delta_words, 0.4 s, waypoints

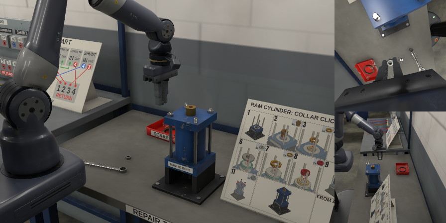R -25 435 1220, 0 100 0, -65 0 -76, 17. Base. Camera 665, -1 36 93, 100 2 0

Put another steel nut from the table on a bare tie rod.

R right 54 up 45 near 50 ccw 31 close 5 B500500500
